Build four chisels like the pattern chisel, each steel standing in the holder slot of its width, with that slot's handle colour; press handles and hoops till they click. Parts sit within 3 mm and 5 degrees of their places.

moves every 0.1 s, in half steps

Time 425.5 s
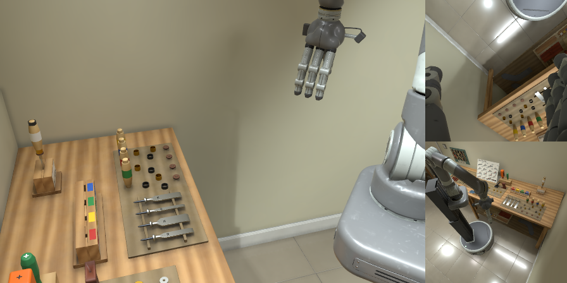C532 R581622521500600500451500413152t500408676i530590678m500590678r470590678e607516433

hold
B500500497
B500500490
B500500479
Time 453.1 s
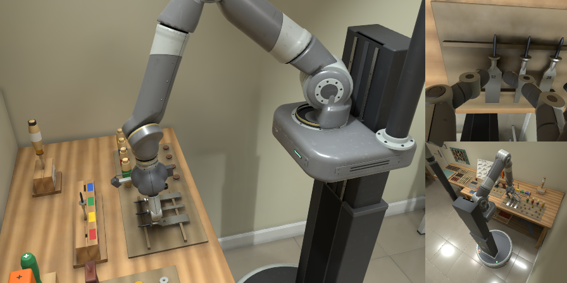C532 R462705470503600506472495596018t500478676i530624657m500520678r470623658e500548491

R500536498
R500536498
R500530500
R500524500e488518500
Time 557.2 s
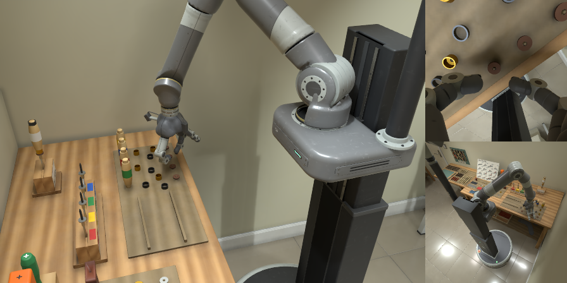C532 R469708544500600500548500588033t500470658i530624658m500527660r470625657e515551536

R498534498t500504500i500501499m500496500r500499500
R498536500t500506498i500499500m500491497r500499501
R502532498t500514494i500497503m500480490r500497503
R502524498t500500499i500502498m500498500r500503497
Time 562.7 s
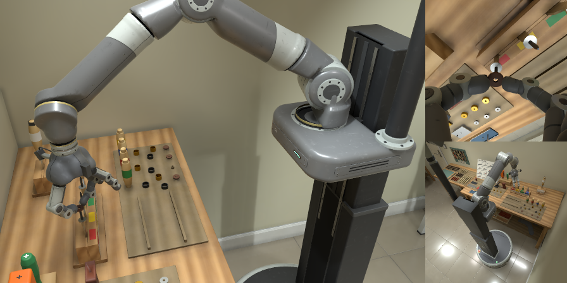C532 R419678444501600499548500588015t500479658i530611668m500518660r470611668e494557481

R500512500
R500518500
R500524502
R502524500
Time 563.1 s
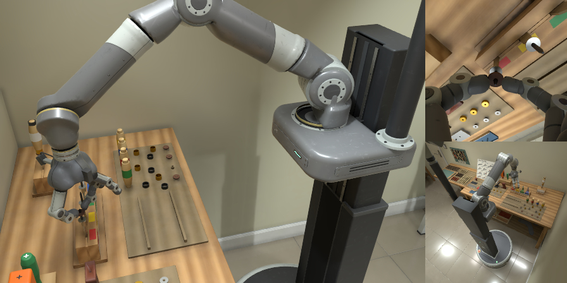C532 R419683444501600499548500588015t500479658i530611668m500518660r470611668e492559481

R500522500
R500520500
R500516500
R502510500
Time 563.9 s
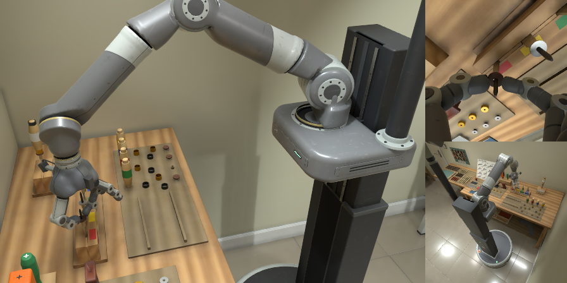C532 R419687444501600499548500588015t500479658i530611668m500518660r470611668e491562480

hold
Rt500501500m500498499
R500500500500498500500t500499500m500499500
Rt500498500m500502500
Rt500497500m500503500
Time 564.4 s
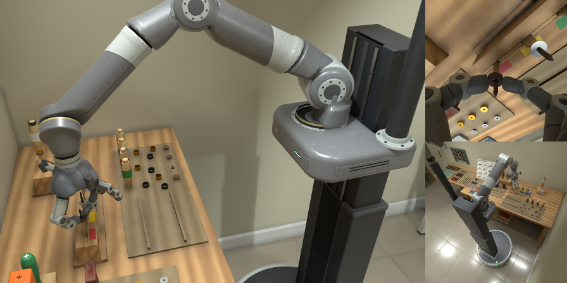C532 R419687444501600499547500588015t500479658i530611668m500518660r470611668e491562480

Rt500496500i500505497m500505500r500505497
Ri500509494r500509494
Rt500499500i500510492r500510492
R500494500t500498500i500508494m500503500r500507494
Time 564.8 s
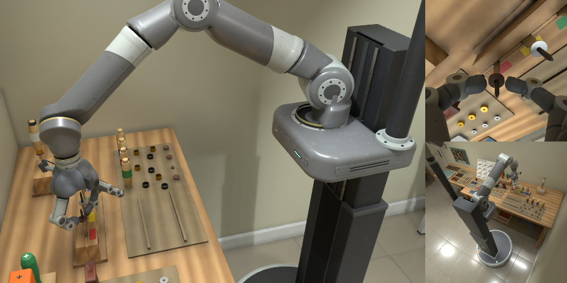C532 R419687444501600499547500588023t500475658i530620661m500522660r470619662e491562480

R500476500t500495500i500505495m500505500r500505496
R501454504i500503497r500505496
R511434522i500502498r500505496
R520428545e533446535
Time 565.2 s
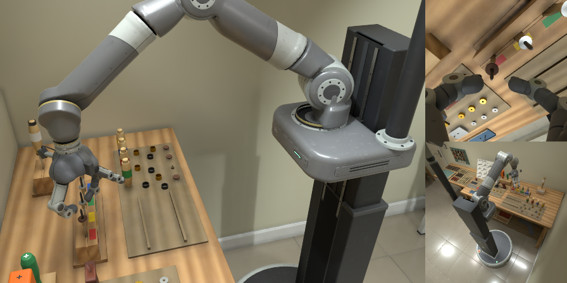C532 R420676447501600499547500588032t500471658i530624657m500527661r470624658e495556482

R528448573e533450549
R535476594e533456551
R539496598e531464551
R539504598e529472551
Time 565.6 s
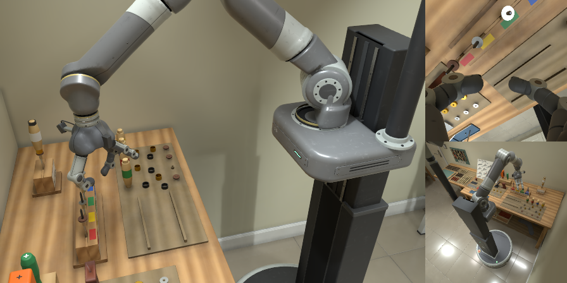C532 R427671464501600499547500588033t500471658i530624657m500527661r470625657e502545493

R538510600e527478548
R538516600e525482548
R539520598502500500500e522486548
R539522598
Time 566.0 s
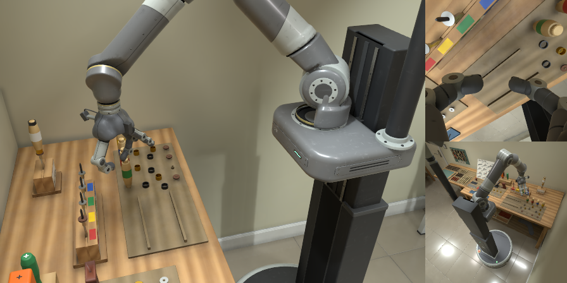C532 R437675489500600500547500588033t500471658i530624657m500527661r470625657e508541504

R539526598
R539528596
R537530596
R537530596502502500500
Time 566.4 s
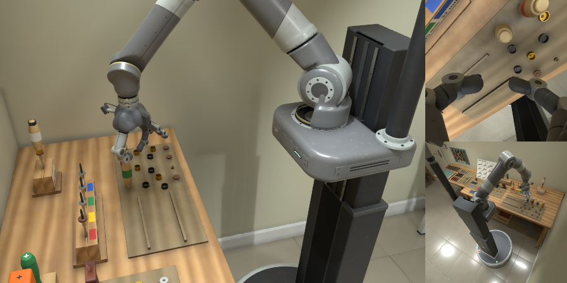C532 R445682511500600500547500588033t500471658i530624657m500527661r470625657e512540514

R537534596e515510551
R537536594
R537538594
R535540592
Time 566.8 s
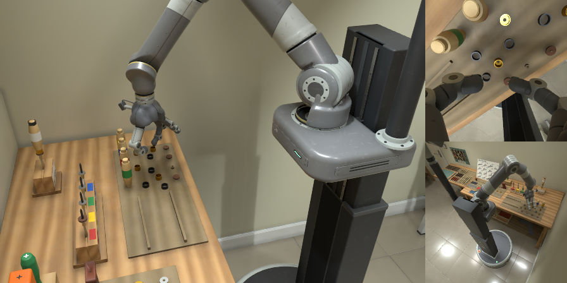C532 R453690532500600500548500588033t500471658i530624657m500527661r470625657e515543525

R535544592
R536546590
R534548588e510532556
R533548581
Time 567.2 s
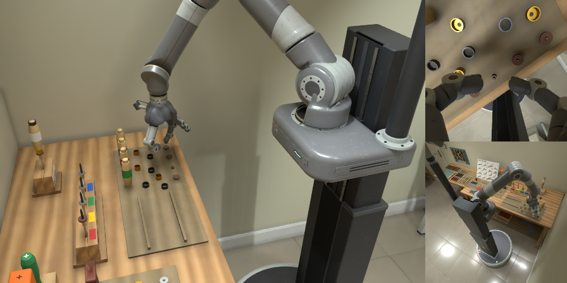C532 R461700551500600500548500588033t500471658i530624657m500527661r470625657e517550537

R527544564
R518534545
R509518521
R501504506
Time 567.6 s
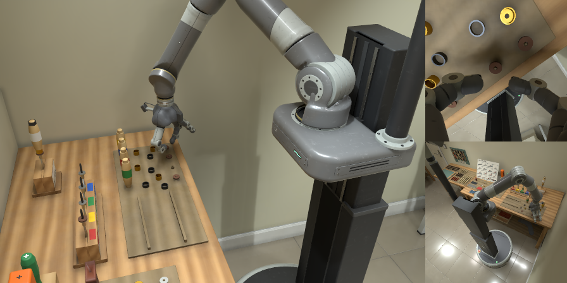C532 R464706560500600500548500588033t500471658i530624657m500527661r470625657e517555544

hold
hold
R502512498t500505500m500495500
R504526499t500507498i500498502m500491496r500498502
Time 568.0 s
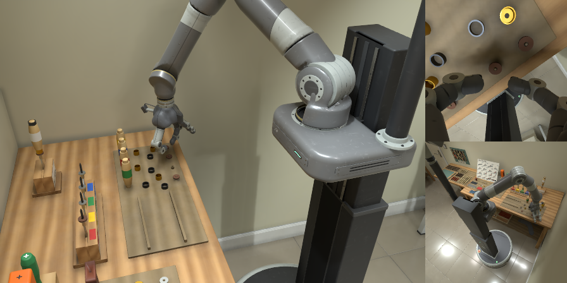C532 R464708560500600500548500588028t500473658i530624657m500525660r470625657e517556544

R502534498t500504500i500501500m500497500r500500499
R500534500t500506498i500498502m500491496r500498501
R500530500t500512495i500493506m500482491r500496504
R500524500t500499500i500499500m500498500r500503497
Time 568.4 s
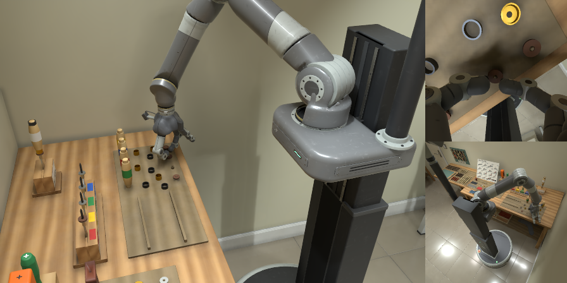C532 R464715560500600500548500588005t500482655i530620661m500510654r470619662e514561545

R500516500t500496502i500503498m500509504r500505496
R500508500r500505496
R500502500m500507503
hold
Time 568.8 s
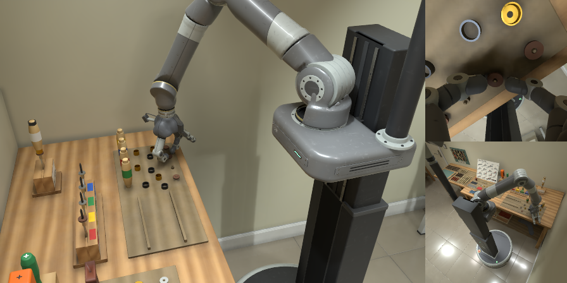C532 R464717560500600500548500588022t500476658i530625657m500522660r470624658e512563545

Rt500499500r500501499
hold
Rt500506500m500496500
Rt500505500m500495500
Rt500505500m500495500
Rt500503500m500495500
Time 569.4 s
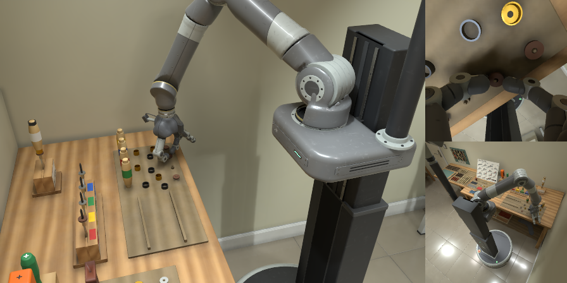C532 R464717559500600500548500588015t500480658i530625657m500518661r470623658e512563545

Rt500498500m500499500
Rt500500499i500497503m500497498r500499500
Ri500494505r500497502
R500494500t500502499i500494505m500496498r500497503
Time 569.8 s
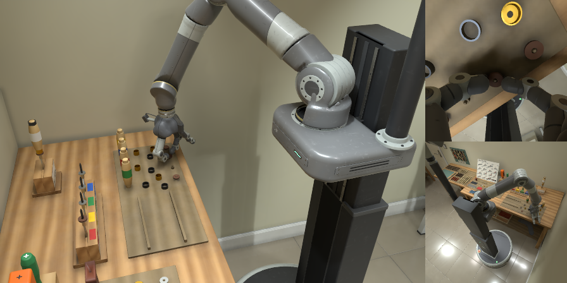C532 R464717560500600500548500588015t500479658i530622659m500517660r470619662e512563545

R500488500i500495504r500499501
R500480500i500494504m500497499
R500474498i500494504r500499500e514482500
R496466487i500494504r500499501e515476494
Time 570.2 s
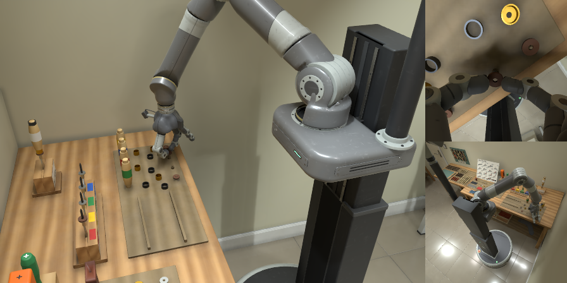C532 R464712559500600501548499588015t500479658i530613666m500517660r470617664e514560545

R491458477
R482448457r500497502
R472438441500500500500r500499501
R467438431
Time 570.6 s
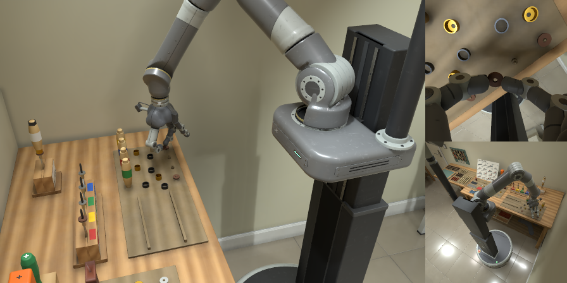C532 R459700549500600501548499588015t500479658i530611667m500517660r470613666e516551538

R466440426
R465444422
R463446420e500472460
R463450418
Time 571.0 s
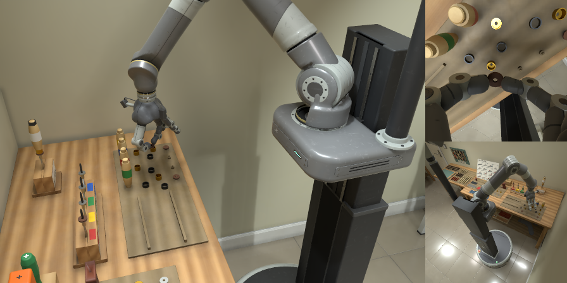C532 R452687531500600501548499588015t500479658i530611667m500517660r470616664e516544527

R463454416
R462458414498500500500
R460460413
R460462413
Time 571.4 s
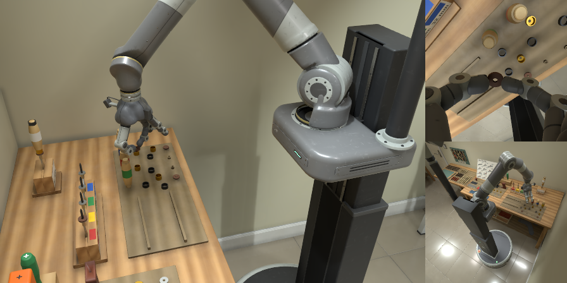C532 R443678512500600500548500588015t500479658i530611667m500517660r470616664e514540517

R460464413
R460470411e485502464
R458474409e483506465
R458478409e479510463
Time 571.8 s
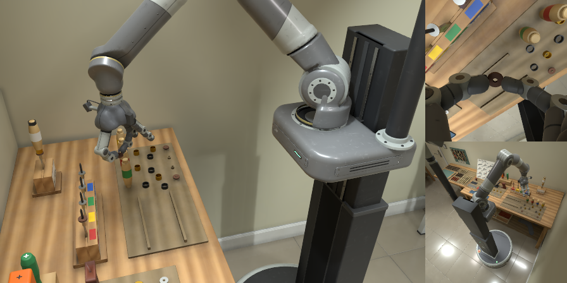C532 R434671493500600500548500588015t500479658i530611667m500517660r470616664e510540507

R458482409
R459488407
R459496407498500502500
R458508411
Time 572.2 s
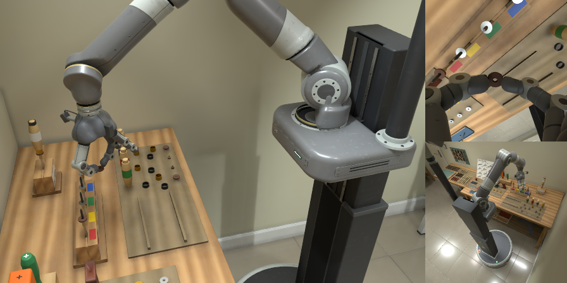C532 R425669472500600500548500588015t500479658i530611667m500517660r470616664e504544498

R461518418
R469522435
R480522455
R491514479
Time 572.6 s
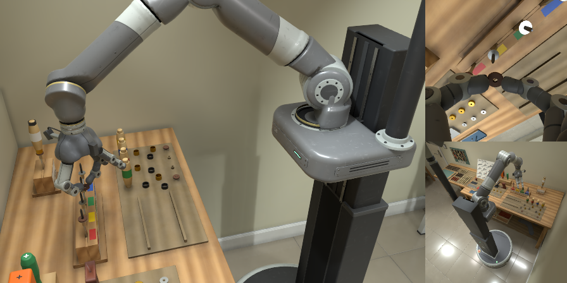C532 R419674459500600500548500588015t500479658i530611667m500517660r470616664e497551489

hold
hold
hold
R485510508
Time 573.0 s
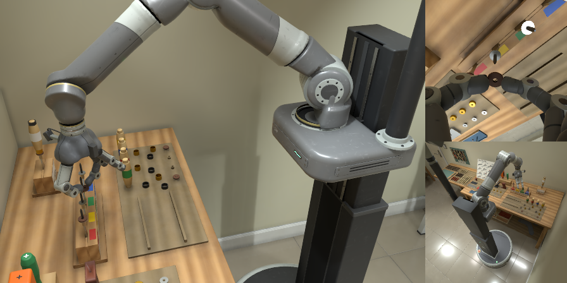C532 R419674459499600499548501588015t500479658i530611667m500517660r470616664e497552489

R472520514
R478520511e483524508
R493512503e491512507
R502508500
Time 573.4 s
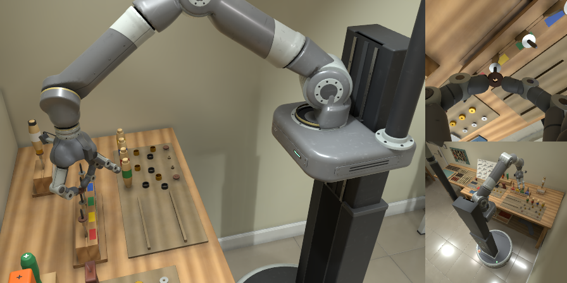C532 R415678461500600499548501588015t500479658i530611667m500517660r470616664e494556490

R500512498
R500520500
R500524500
R500524500
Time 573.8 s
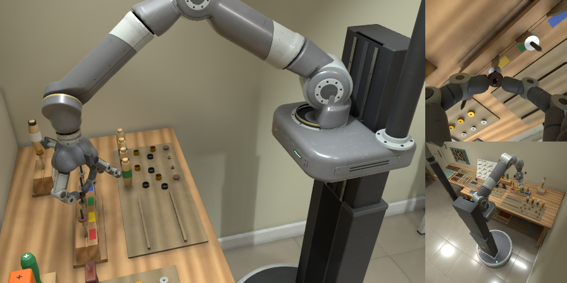C532 R415683461500600499548501588015t500479658i530611667m500517660r470616664e493558490

R500522500
R500520500
R500516500
R500510500
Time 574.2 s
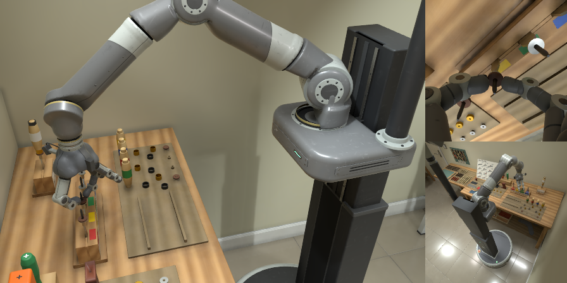C532 R415687461500600499548501588015t500479658i530611667m500517660r470616664e491561490

R500506500
hold
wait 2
Rt500501499m500499499
R500500500502498500500t500499500m500499500
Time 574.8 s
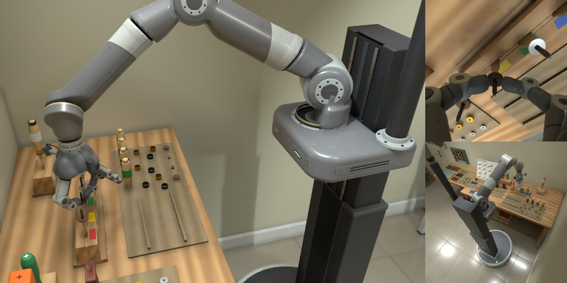C532 R415687461499600499548501588015t500479658i530611667m500517660r470616664e491561489

Rt500498500m500502500
Rt500497500m500503500
Rt500497500i500504497m500505500r500503498
Ri500509494m500504500r500505495
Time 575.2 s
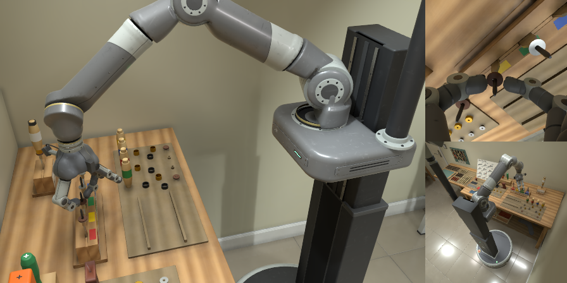C532 R415687461499600500547500588021t500476658i530613666m500521660r470617664e491561489

Ri500510492r500506495
R500496500t500497500i500508494m500503500r500505496
R500478500t500495500i500503497m500506500r500505496
R501454504i500505496m500505500r500504496
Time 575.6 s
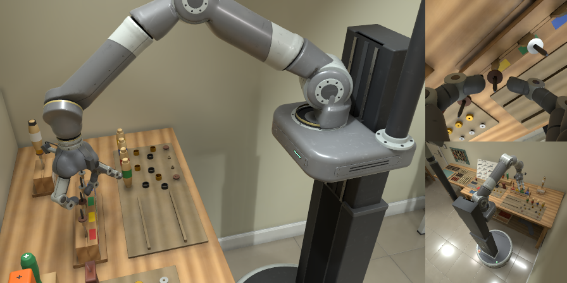C532 R415684461499600500547500588029t500473658i530621661m500526660r470622660e492560489

R509434521i500505496r500503497e525460522
R520430543r500504497
R528450571i500501499
R536474590i500501499r500503497
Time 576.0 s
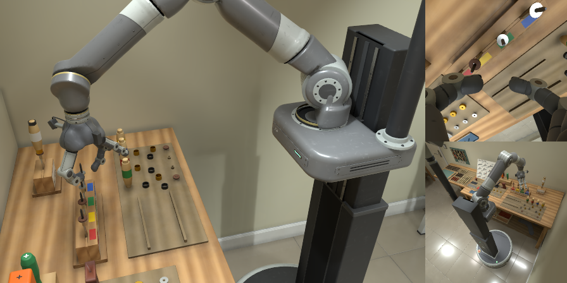C532 R420672473499600500547500588033t500471658i530623659m500527660r470624658e499550495

R537494598i500502498
R539504598
R539512598
R539516598e523490552
